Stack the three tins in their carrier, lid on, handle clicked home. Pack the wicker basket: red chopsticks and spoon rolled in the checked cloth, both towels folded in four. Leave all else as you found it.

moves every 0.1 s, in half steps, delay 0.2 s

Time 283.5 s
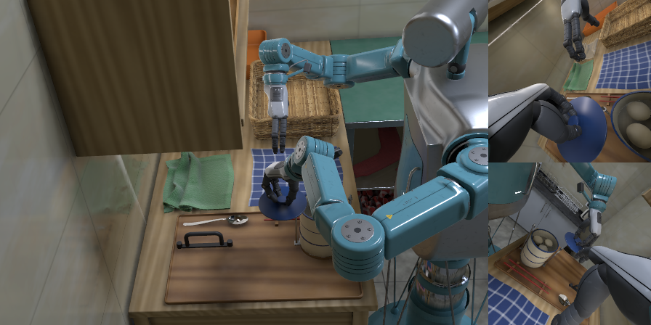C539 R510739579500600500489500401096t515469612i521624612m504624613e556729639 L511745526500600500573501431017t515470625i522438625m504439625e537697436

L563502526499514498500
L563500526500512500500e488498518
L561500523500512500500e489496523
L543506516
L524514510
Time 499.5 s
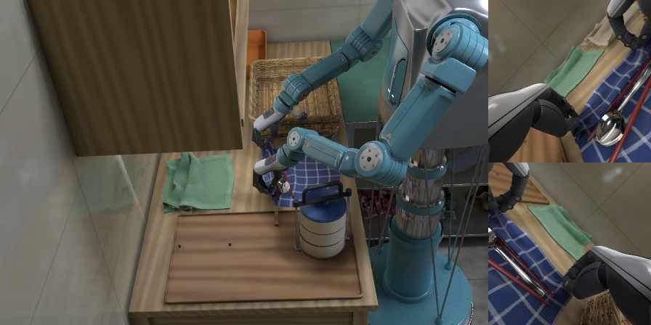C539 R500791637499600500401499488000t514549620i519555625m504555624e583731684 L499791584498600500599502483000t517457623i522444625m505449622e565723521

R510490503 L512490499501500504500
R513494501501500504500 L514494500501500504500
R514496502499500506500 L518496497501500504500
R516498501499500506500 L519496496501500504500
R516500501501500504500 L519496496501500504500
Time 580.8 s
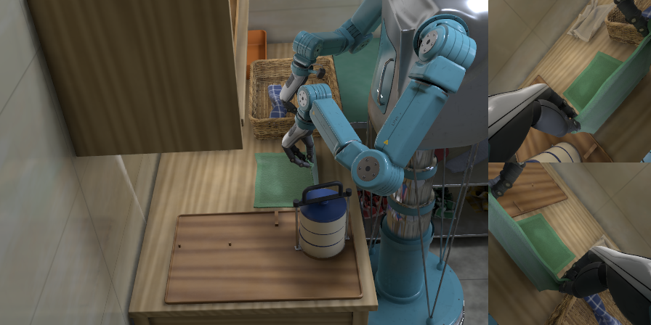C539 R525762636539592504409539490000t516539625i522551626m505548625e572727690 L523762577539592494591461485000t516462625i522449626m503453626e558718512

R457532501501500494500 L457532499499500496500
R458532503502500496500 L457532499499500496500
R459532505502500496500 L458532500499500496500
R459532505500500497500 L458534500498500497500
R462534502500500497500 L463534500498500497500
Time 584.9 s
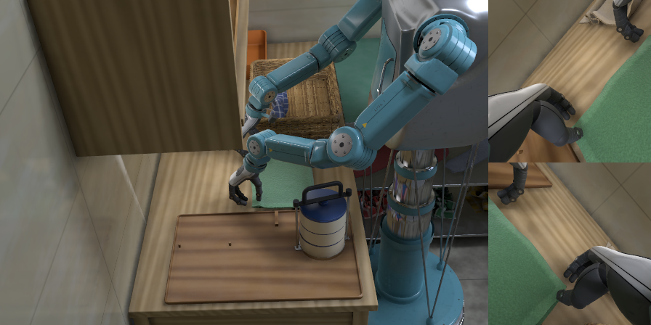C539 R486795636523597503403523489028t515525624i521568625m504568625e560724674 L484795579523597496596477484028t515475624i521432625m504432625e550719532

R498466501498500511500 L500466500503500510500m500499500
R500466500498500511500 L500466500503500510500
R500468500500500510500e509502523 L499468498503500510500
R500470500500500510500 L500470500501500509500
R499480498 L500480500500500507500
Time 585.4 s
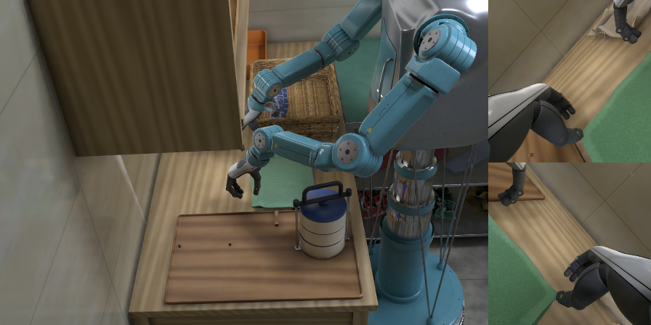C539 R485787636512599501401512489031t515524624i521570625m504570625e563726679 L483787579512599498598488484030t515476624i521431625m504430625e553720526

hold
L500500500500500500500
hold
L498500501
hold
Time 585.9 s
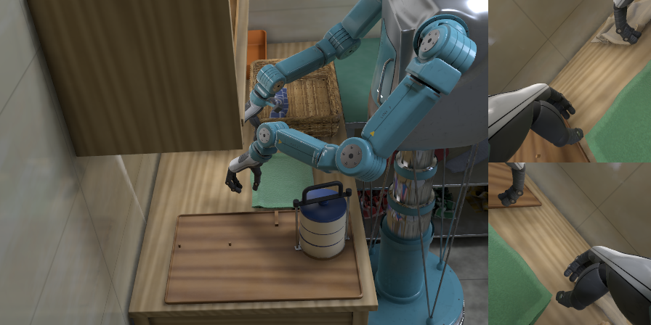C539 R485784636509600501401509489031t515524624i521570625m504570625e564726680 L483784579508600498598492484031t515476624i521431625m504430625e554720524

hold
hold
R519498492500486503500t501494500i500506500m500506500 L505498507501514502500t500506500i500494500m500494500
R540494484498474504500t501489500i500511500m500511500 L508494514502526503500t500512500i500488500m500489500
R552494480498468504500t500487500i500512500m500512500 L512492516501532504500t500513500i500487500m500488500
R551494478498468504500t500491500 L513494518501532504500
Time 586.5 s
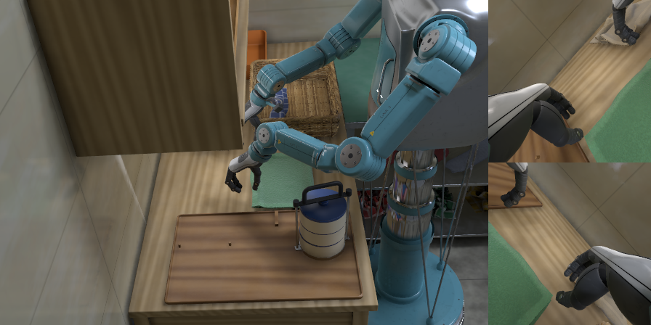C539 R487784635508600502402508482037t515521624i521573625m504573626e566727683 L484784580508600499597492477036t515478624i521427625m504427625e553720523

R551494478498468504500 L510494517502532503500
R549494479498468504500 L510494517503532505500
R551494478498468504500 L512494516503532505500
R551494478497468502500 L512494516502532503500e488482487
R549494479497468502500 L510492517502532503500
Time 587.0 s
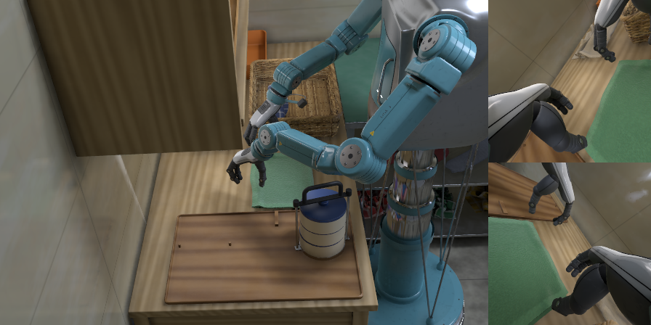C539 R500782629503600502411503455058t515510624i521583625m504583626e573727691 L486782585503600499586497450058t515489624i521417625m504417625e553718519

R546496479498468504500 L510496517502532503500
R540504474500466503500 L514504522501534502500
R533512467498464501500 L514512527501536502500
R527516466497464500500 L514516530502536499500
R527516466499464498500 L513518528502536499500
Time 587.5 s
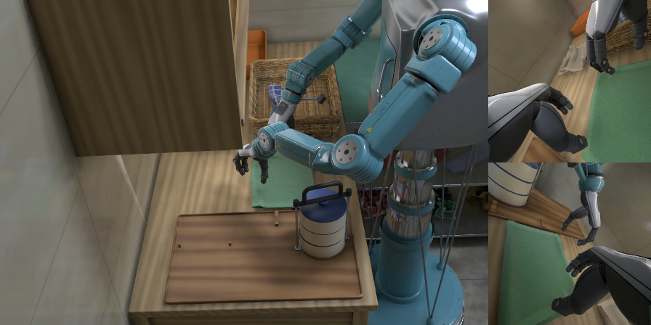C539 R513781622499600500429500430058t515510624i521583625m504583626e574725696 L489781590500600500567500426058t515490624i521417625m504417625e549714519

R529516465500464500500 L513516528500536500500
R528516463498466501500 L514516530501536502500
R528516463497466500500 L513514528501536502500
R529516465499464498500 L515516528500536500500
R529516465500464500500 L515516528500536500500
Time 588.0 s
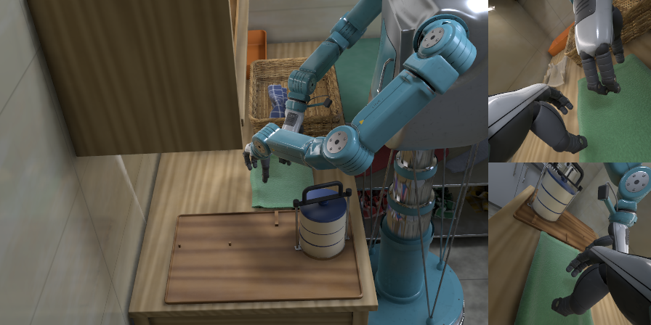C539 R520786613499600499455499411058t515510624i521583625m504583626e569724693 L493786598499600501540501408058t515490624i521417625m504417625e545712526

R527516466498466501500 L513516528502534499500
R516520478500480500500 L508520519502520499500
R505524489 L504524509500508500500
R501526494 L502526503
R501524494 L502526503
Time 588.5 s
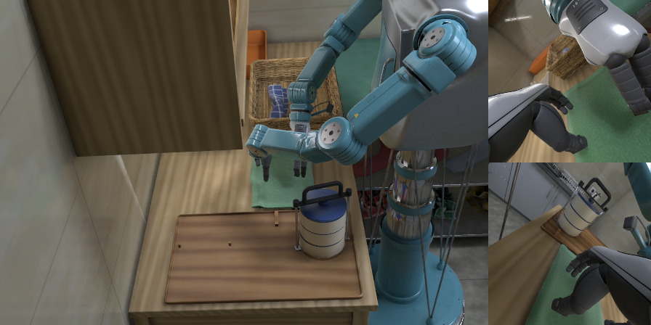C539 R526791605499600499480499402058t515510624i521583625m504583626e565724688 L496791604500600502515502401058t515490624i521417625m504417625e544714536

R500518497 L502520503
R500512500 L501512502
R500510500 L500508500
R500510500 L500508500
R500510500 L500510500
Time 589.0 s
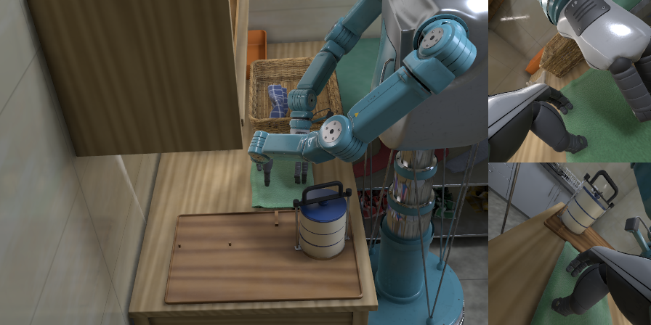C539 R526796604499600499480499402058t515510624i521583625m504583626e565725686 L496796605500600501515501401058t515490624i521417625m504417625e545715540

R500508500 L500510500
R500506500
R500504500500498500500
Ri500501500m500501500
Li500500501m500499501
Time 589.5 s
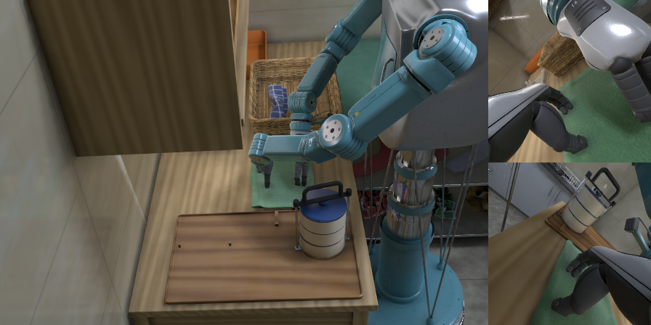C539 R526797604499600499480499402058t515510624i521583625m504583625e565725685 L496797605500600502515502401058t515490624i521417625m504417625e546716541

hold
Lm500498501
Lt501500500
hold
Rt499501501i499502501m500502500
hold
Li499499499
R500506503t499501500 L500506497
Rt500506499i500497499m500498500 Lt500497501i500501500m500501500
Rt501519497i500488498m500493499 Lt500490500i500506500m500503499
Rt502533492i500478496m500487498 Lt501482498i500512499m500506499
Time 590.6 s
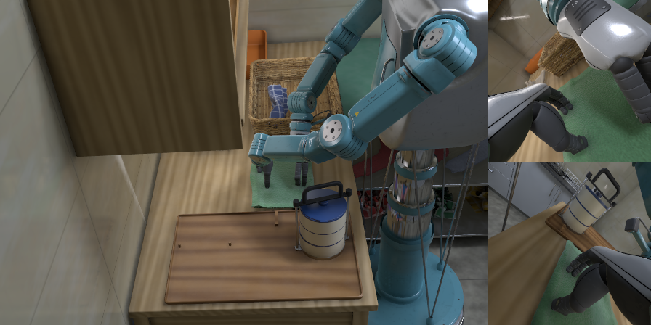C539 R526797604499600499480498402058t515511625i520583626m504584625e565725685 L496797605500600502515502401058t515490624i521416625m504417626e546716541

R500506500t503533492i500478496m500486498 Lt502475496i500515498m500509499
Rt501518496i500486498m500488499 Lt501483497m500508499
Rt500501501i500495500 Lt499493499i500506500m500507500
Rt499495503i500498501m500496501 L500504500t498501501
Rt499494502m500498501 Lt498503501
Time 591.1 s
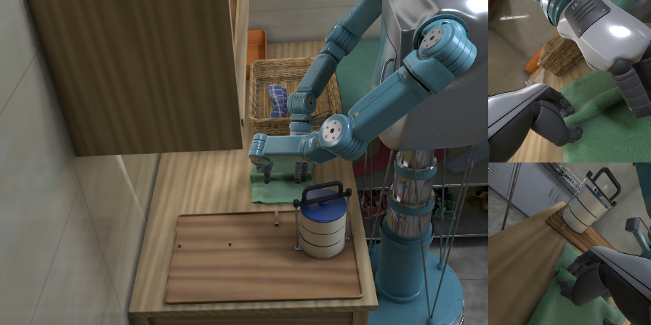C539 R526798604499600499480498402010t517540620i520564623m504568623e565725685 L496797605500600502515502401024t517468622i521431624m504426624e546716541

Rt499491502i501503500m500502501 Lt498506501i500497500m500499500
Rt499484503i501510501m500509501 Lt498512502i500492501m500495501
Rt499480502i501515501m500513501 Lt498515502i500489501m500492501
Rt499482502i500514501m500512501 Lt499514501i500490501m500492501
Rt499485501i500511501m500509501 Lt499512501i500492501m500493501
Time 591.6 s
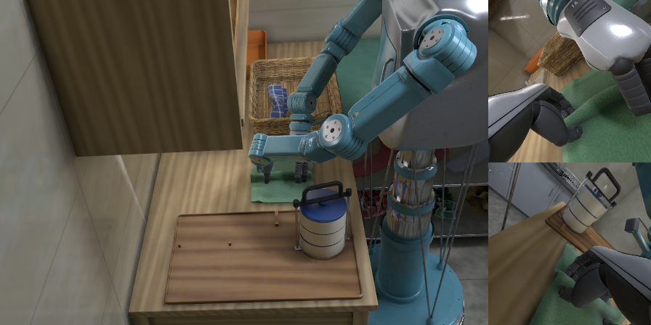C539 R526797604499600498480498402026t516528623i521568624m504570624e565725685 L496797605500600502515502401032t516475624i521428625m504427624e546716541

Rt500489501i500508501m501506501 L500504497500500500500t500510500i500494500
Rt500492500
Rt500494500 Lt500505500i501498500
Rt500501500i500499500m500499500 Lt500499500i500501500m500502500
Rt501508500i500496500 Lt500492500i500504500
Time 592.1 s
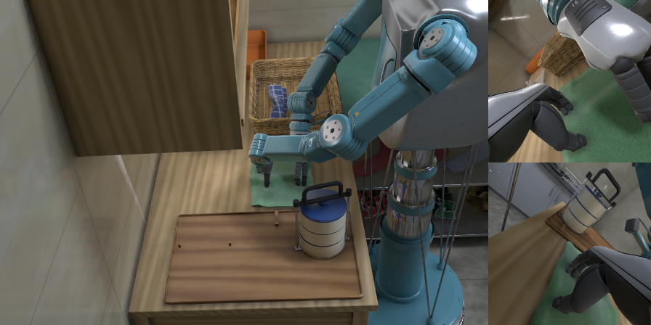C539 R526797604499600498480498402054t515512624i521582626m505581625e565725685 L496797605500600502515502401054t515488624i521419625m504419625e546716541

Rt502523497i500487498m500493499 Lt502476496i499514498m500507498
Rt503536491i499478496m500488498 Lt503463491i499522496m500512497
Rt503538487i499475493m500485496 Lt504463488i499524494m500514497
Rt502523492i499483496m500488498 Lt501478492i500516496m500511498
Rt500506499i500491498 Lt500494499i500509498m500507500
